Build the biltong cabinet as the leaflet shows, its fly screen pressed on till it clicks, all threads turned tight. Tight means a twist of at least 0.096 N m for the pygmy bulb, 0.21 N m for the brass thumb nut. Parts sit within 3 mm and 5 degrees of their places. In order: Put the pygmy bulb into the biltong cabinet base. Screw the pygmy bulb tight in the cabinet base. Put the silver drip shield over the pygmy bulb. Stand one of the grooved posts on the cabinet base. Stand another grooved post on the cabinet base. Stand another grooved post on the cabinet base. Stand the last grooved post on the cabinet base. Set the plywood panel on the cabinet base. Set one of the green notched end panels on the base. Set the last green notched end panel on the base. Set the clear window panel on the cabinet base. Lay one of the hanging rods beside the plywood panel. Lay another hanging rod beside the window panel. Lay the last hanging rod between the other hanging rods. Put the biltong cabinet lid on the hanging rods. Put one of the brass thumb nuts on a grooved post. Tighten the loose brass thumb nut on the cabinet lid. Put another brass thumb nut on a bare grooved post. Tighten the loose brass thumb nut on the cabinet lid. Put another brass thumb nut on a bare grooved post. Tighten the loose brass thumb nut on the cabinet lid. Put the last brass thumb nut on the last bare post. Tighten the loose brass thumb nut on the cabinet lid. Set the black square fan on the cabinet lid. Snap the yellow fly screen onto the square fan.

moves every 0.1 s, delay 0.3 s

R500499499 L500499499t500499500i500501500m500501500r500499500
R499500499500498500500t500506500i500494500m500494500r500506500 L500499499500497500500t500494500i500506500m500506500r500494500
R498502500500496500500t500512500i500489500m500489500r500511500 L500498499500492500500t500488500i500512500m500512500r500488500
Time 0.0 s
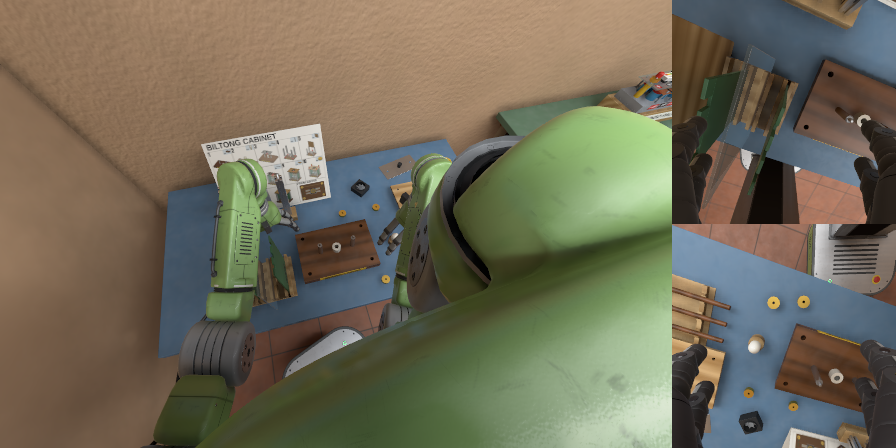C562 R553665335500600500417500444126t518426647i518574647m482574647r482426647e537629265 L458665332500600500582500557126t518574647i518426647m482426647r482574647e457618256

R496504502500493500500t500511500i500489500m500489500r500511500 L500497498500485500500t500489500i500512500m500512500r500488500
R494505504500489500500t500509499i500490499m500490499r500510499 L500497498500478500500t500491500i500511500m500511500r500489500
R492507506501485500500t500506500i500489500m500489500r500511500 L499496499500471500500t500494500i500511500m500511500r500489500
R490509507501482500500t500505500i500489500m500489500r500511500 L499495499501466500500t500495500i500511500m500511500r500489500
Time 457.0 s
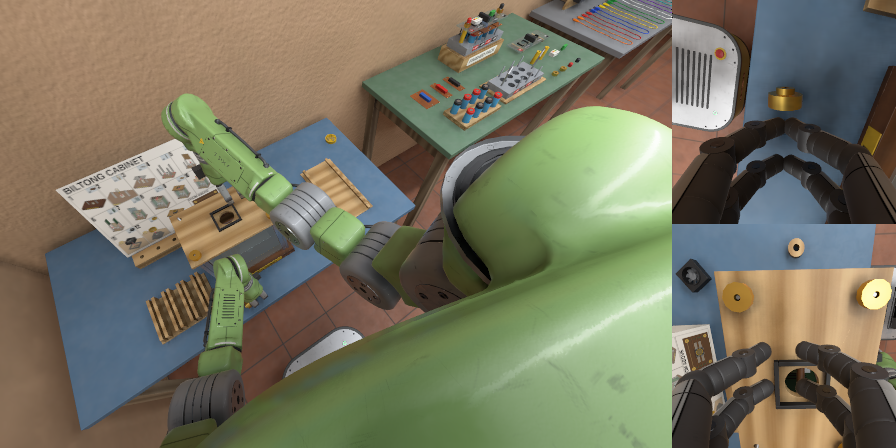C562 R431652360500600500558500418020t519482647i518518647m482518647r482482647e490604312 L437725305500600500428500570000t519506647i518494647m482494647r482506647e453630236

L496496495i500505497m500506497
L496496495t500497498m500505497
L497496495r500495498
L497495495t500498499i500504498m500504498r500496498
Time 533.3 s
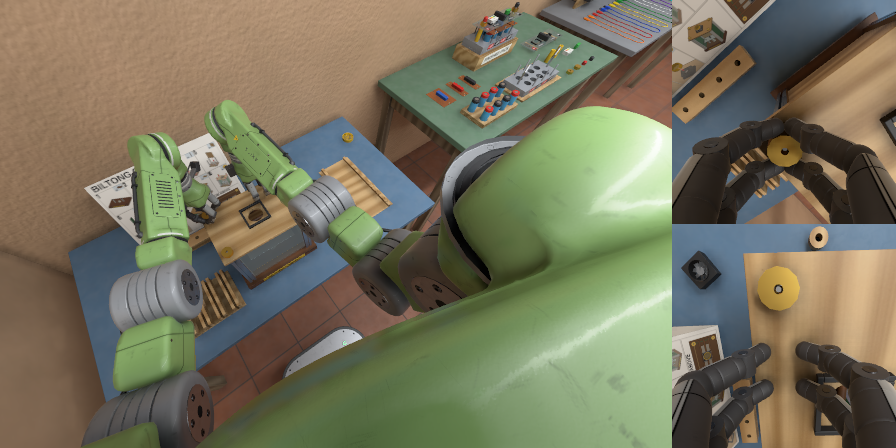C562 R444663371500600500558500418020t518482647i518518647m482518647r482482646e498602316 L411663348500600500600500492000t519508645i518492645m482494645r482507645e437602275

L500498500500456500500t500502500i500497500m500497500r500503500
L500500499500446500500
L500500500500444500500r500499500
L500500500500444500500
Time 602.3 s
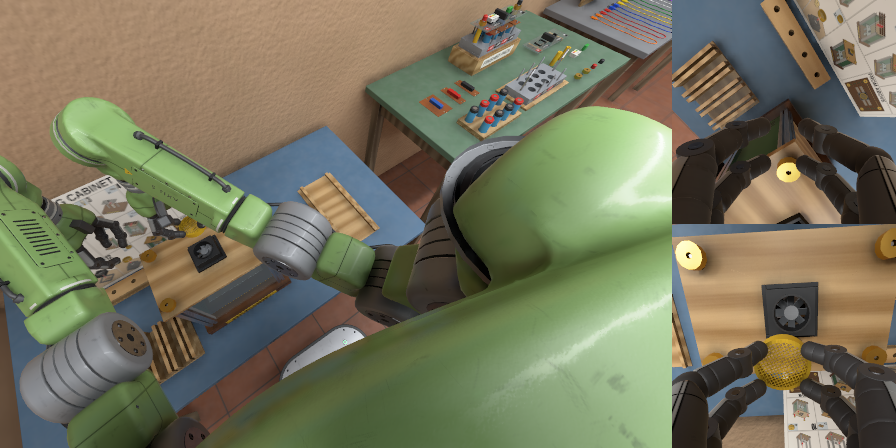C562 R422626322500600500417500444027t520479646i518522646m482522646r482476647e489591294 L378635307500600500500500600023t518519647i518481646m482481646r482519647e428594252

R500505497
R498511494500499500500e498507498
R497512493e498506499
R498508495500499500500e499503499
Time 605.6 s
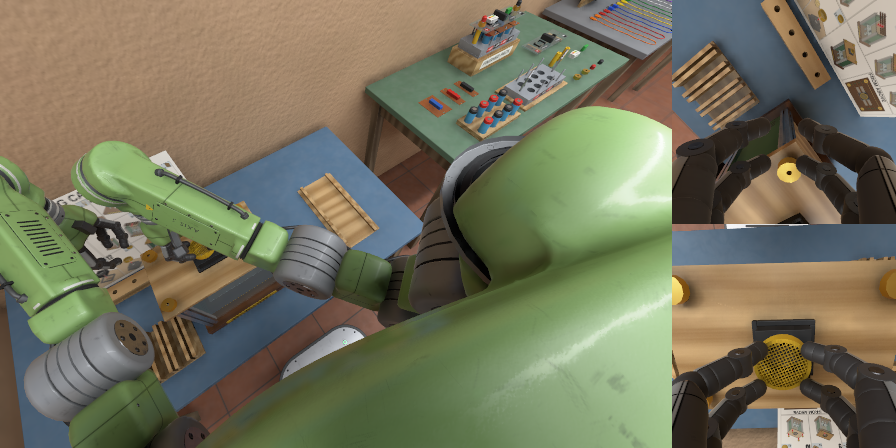C562 R426636312499600501419500442027t520479646i518522646m482522646r482476647e495599288 L378636308500600500500500600023t518519647i518481646m482481646r482519647e428596252

R502501500
hold
hold
R502504499
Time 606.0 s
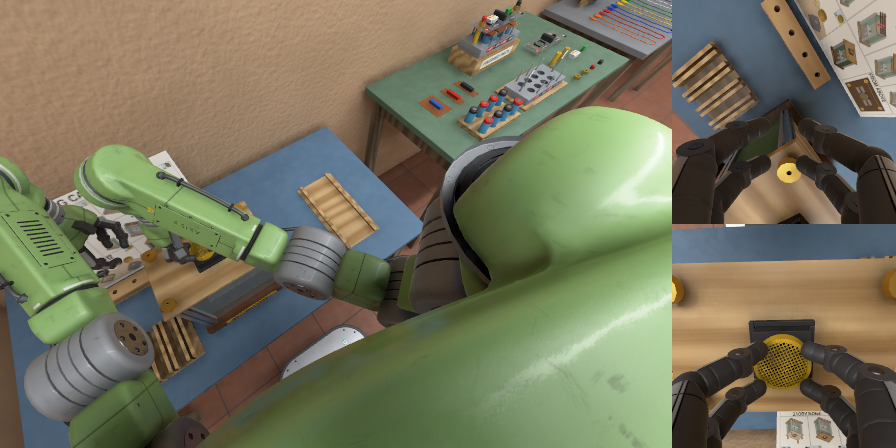C562 R426637312499600501419500442027t520479646i518522646m482522646r482476647e495600288 L378636308500600500500500600023t518519647i518481646m482481646r482519647e428596252

R503508499
R503511499
R504515499
R504516499
R504519499
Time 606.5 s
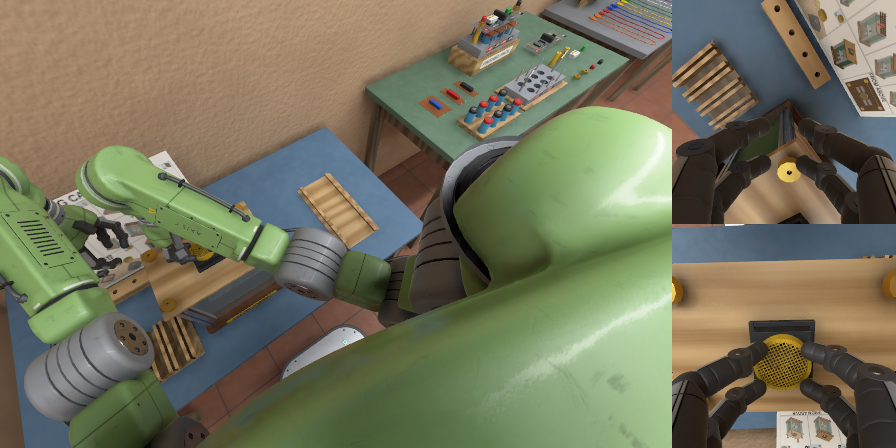C562 R425637312499600502419500442027t520479646i518523646m482522646r482476647e495601288 L378636308500600500500500600023t518519647i518481646m482481646r482519647e427596252

hold
hold
R503514499
R503508499
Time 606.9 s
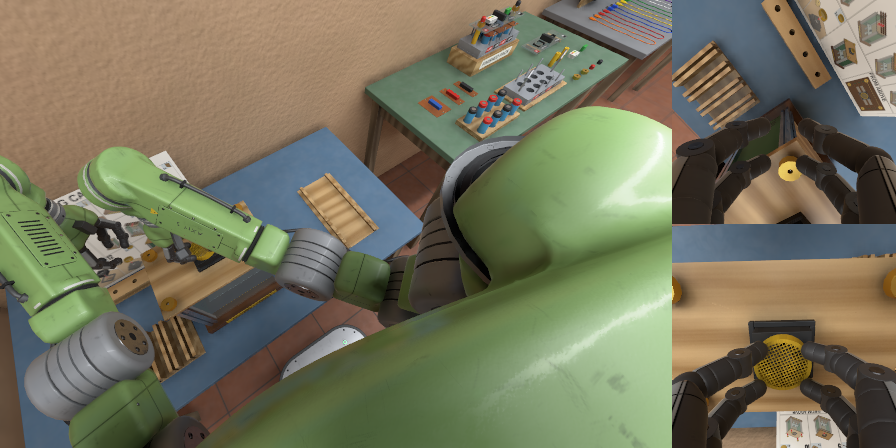C561 R425638313498600502419499442027t520479645i518523646m482522646r482476647e495602289 L378636308500600500500500600023t518519647i518481646m482481646r482519647e427596253

R502503500
R502498500
R502495499
R502494499
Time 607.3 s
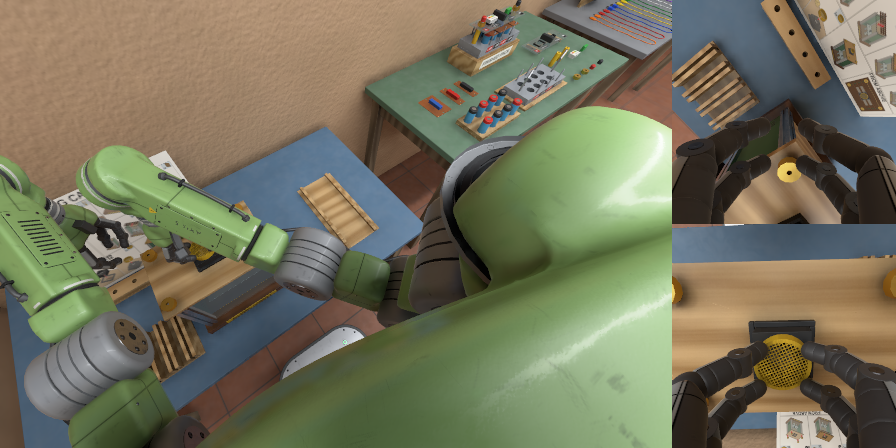C562 R425637312499600501419500442027t520479645i518523646m482522646r482476647e495601289 L378637308500600500500500600023t518519647i518481646m482481646r482519647e427596253

Re500489501
Re500492500
hold
hold
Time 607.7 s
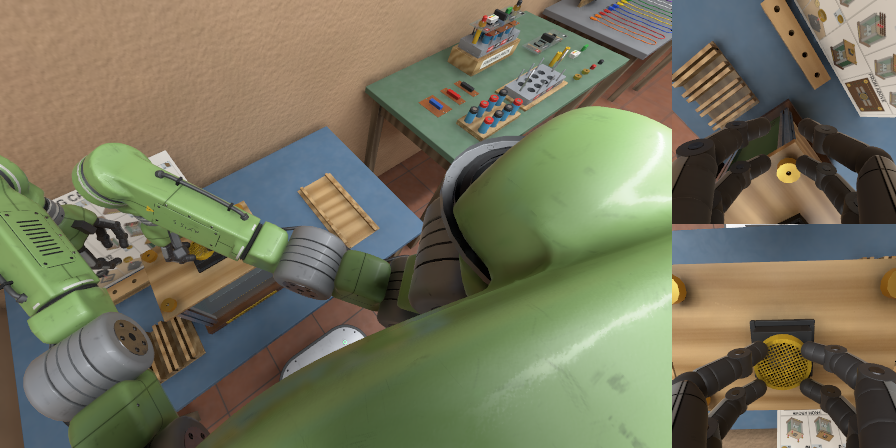C562 R426636312499600501419500442027t520479645i518523646m482522647r482476647e495599288 L378636308500600500500500600023t518519647i518481646m482481646r482519647e428596252

R502501499
R501503499
R501504499
R502502499t499525489r500540479
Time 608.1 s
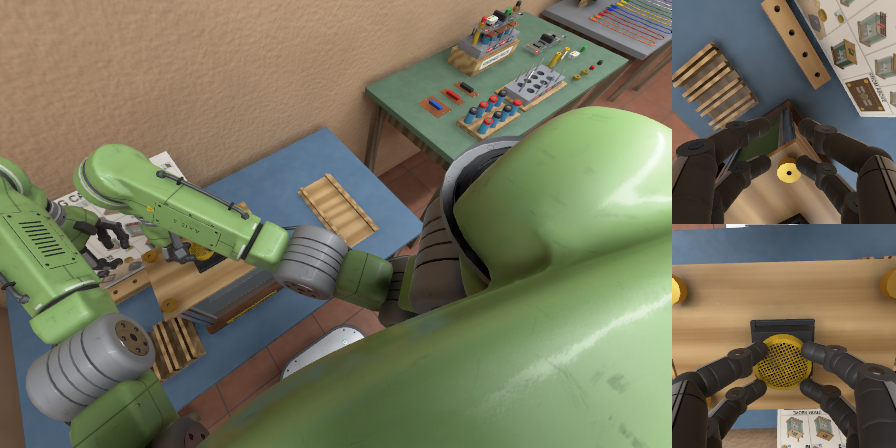C562 R426637312499600501419500442027t520479645i518523646m482522647r482476647e496598288 L378637308500600500500500600023t518519647i518481646m482481646r482519647e428596252

R502500500t499517493i500472487m500472487r500530486
R502498500t499501499i500493497m500493497r500509497
Rt499489501i500509500m500509500r500493500
R502497499t499487501i500511500m500512500r500491500
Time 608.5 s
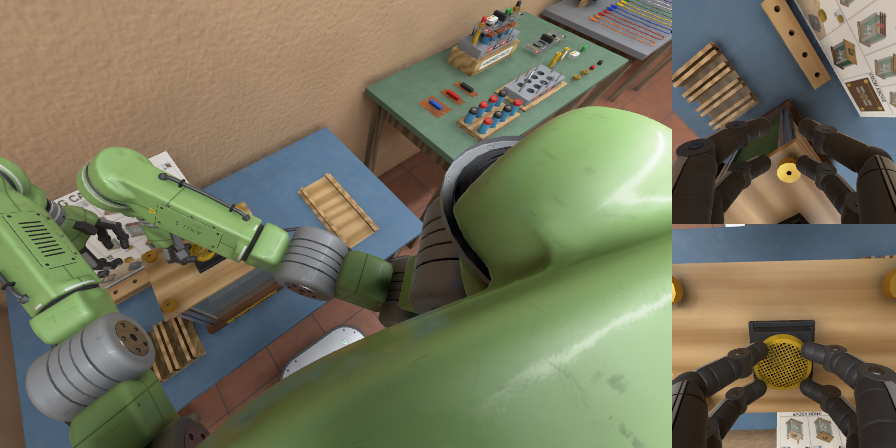C562 R426638312499600501419500442027t520479645i518522646m482522647r482476647e496599288 L378637308500600500500500600023t518519647i518481646m482481646r482519647e428596252

Rt499488501i500513501m500514501r500490500e500491501
Rt499495500i500506500m500507500r500494500
Rt499499500i500502500m500502500r500498500
Rm500499500
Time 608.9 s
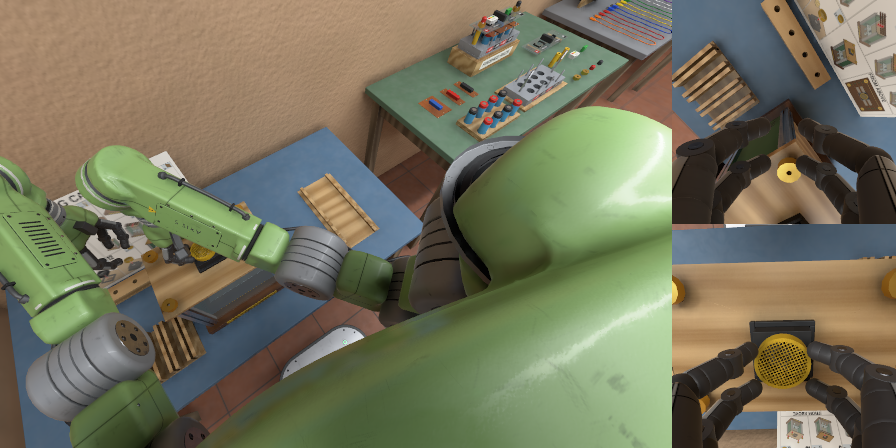C562 R426637312499600501419500442045t519469646i518530646m482530646r482470647e496599288 L378637308500600500500500600023t518519647i518481646m482481646r482519647e428596252

R501498500t500501500i500499500r500501500 L501499499t500503500i500498500m500497500r500503500
R501491500 L498498497t500508500i500492500m500492500r500508500
R502483501t500497500i500503500m500503500r500497500 L493496495t500513500i500487500m500487500r500514500
R506477506t500491500i500509500m500509500r500491500 L487494492t500516500i500483500m500483500r500517500
R511476514t500491500i500510500m500510500r500491500 L482493489t500516500i500483500m500483500r500517500
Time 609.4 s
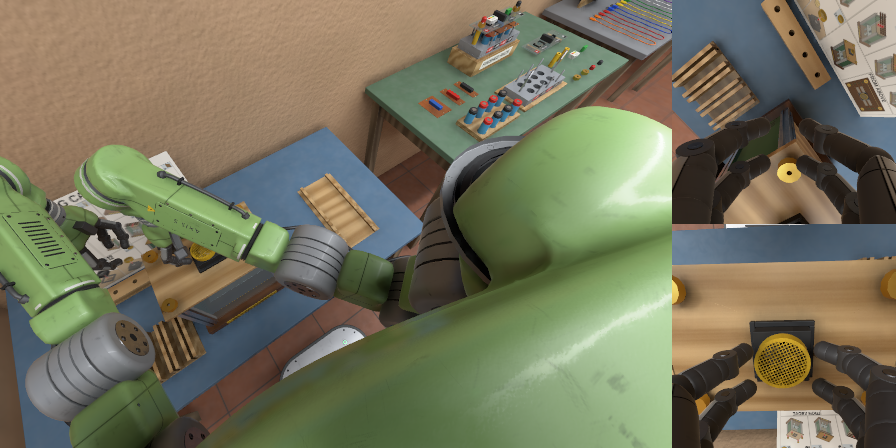C562 R426637312499600501419500442051t518467646i518533646m482533647r482467647e496598288 L378637307500600500500500600025t518521647i518480646m482480646r482520647e428596252

R521481529i500507500m500507500r500493500 L479492488
R529489542 L479492489
R536497549 L483493490
R539504551499500499500 L487494492
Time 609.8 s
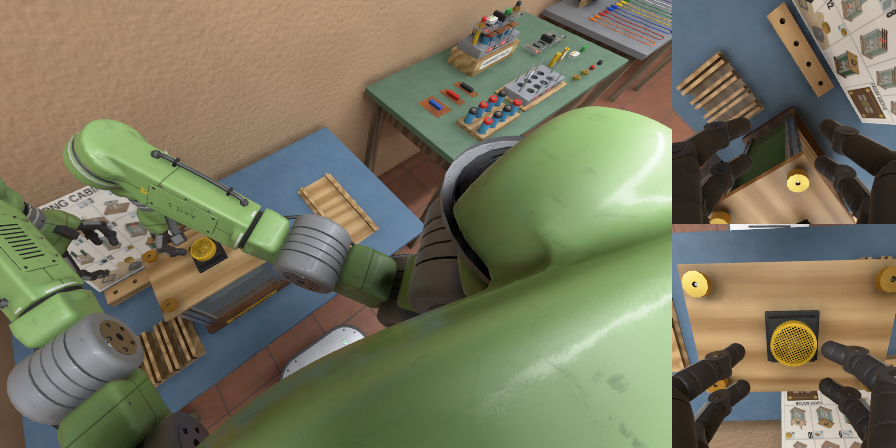C562 R428628316499600501419500442067t518459646i518541646m482541647r482459647e497592289 L371635304500600500500500600063t518540647i518461647m482461647r482539647e425594252

R542507551 L492495495
R543507548 L496497496
R542506544e515506516 L499498498
R540505540e512505516
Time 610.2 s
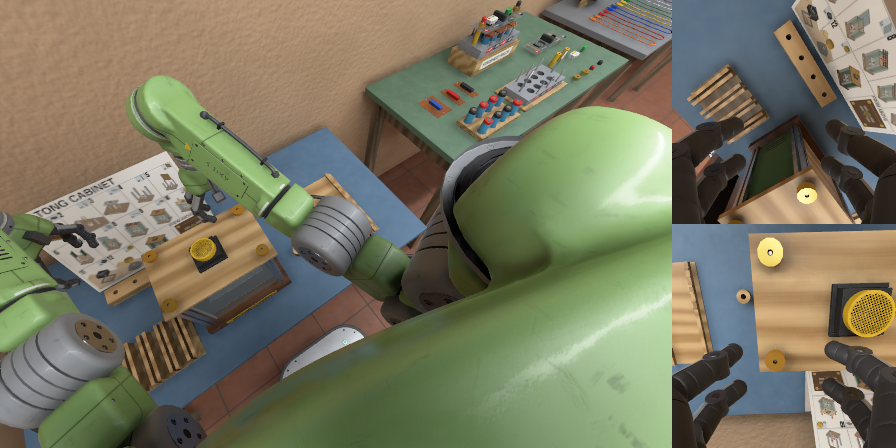C562 R443627337499600500419499442069t518457646i518543646m482543647r482457647e504590296 L364632300500600500500500600069t518543647i518457647m482457646r482543647e420591251

R534504533e510503513 L501499499
R527502526e507500510
R518502517e504500507
R511501510e501500505
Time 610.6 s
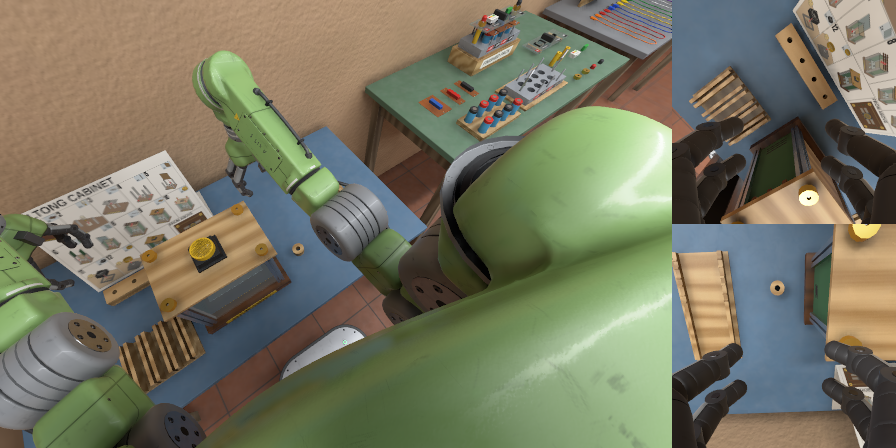C562 R460629356499600500419499442070t518457646i518543646m482543647r482457647e510591302 L362631299500600500500500600070t518543647i518457647m482457646r482543647e419590251

Re500501503
R502500500
hold
hold
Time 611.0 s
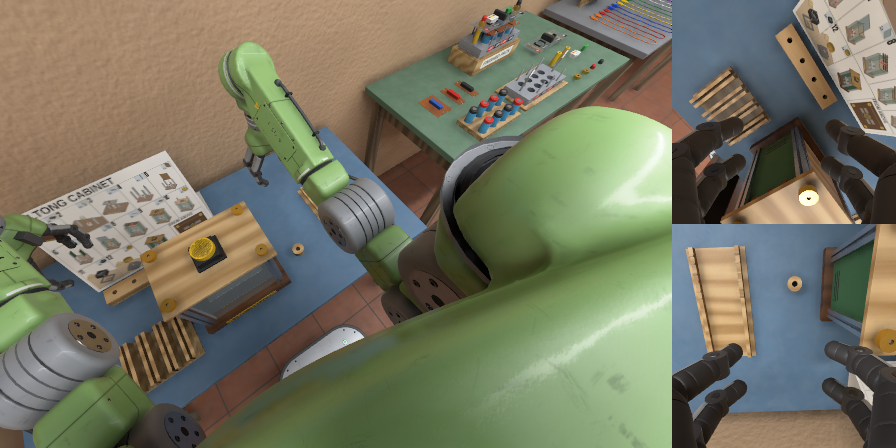C562 R466630363500600500419500442070t518457646i518543646m482543647r482457647e513591305 L362631299500600500500500600070t518543647i518457647m482457646r482543647e419590251

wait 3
R500499499
hold
hold
R501500499
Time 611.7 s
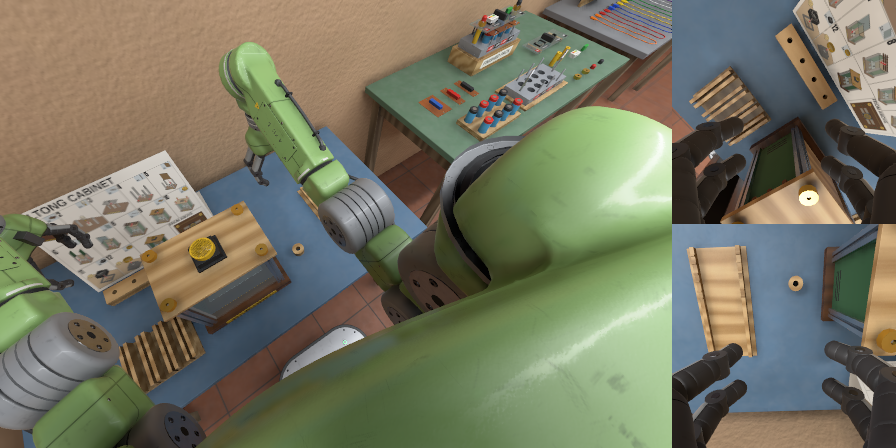C562 R466630363500600500419500442070t518457646i518543646m482543647r482457647e513591306 L362631299500600500500500600070t518543647i518457647m482457646r482543647e419590251

hold
hold
hold
hold
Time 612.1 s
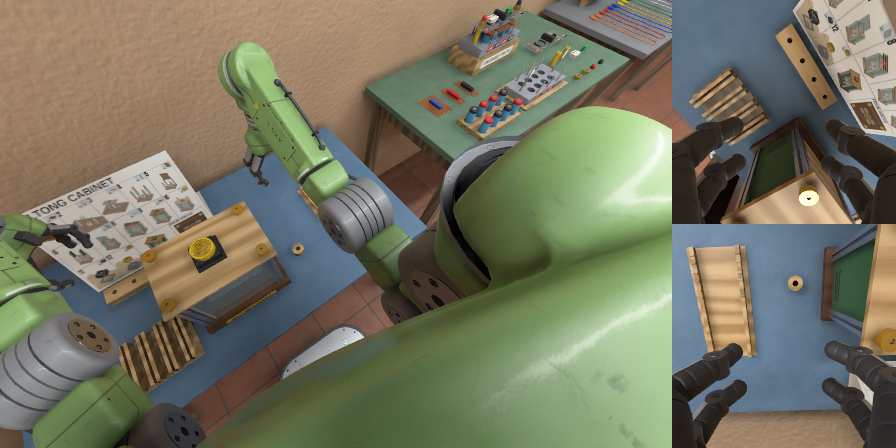C562 R466630363500600500419500442070t518457646i518543646m482543647r482457647e513591306 L362631299500600500500500600070t518543647i518457647m482457646r482543647e419590251

hold
hold
hold
hold
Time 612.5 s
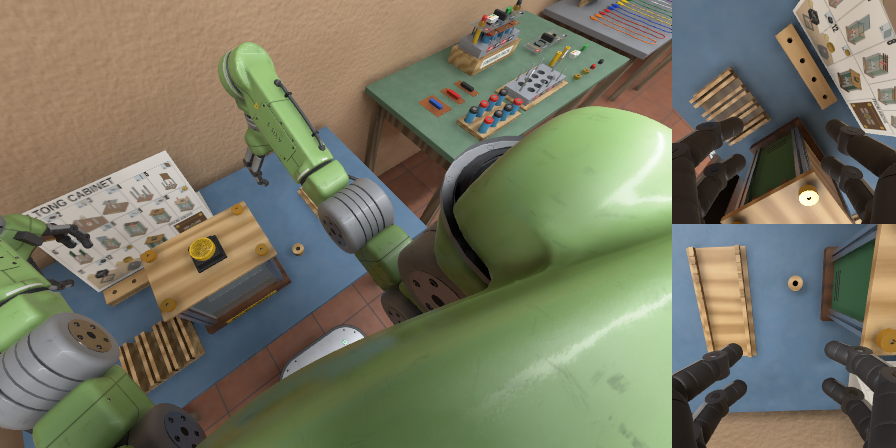C562 R466630363500600500419500442070t518457646i518543646m482543647r482457647e513591306 L362631299500600500500500600070t518543647i518457647m482457646r482543647e419590251

done
